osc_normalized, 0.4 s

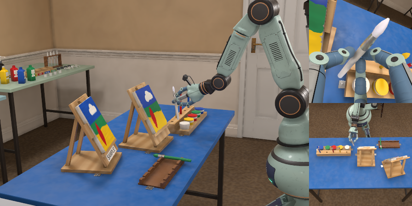R 442 -223 177, 80 -37 -47, -45 -89 -7, 10, tips 0 -18 146, 9 5 145, -9 5 145. Base. Camera 340 1470 608, 12 -96 -25, -99 -12 -1

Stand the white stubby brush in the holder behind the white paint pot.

[0.087, -0.361, 0.017, -0.256, -0.290, -0.040, 1.00, 0.000, 0.000, 0.000, 0.000, 0.000, 0.000, 0.000, 0.000, 0.000, 0.000, 0.000, 0.000]
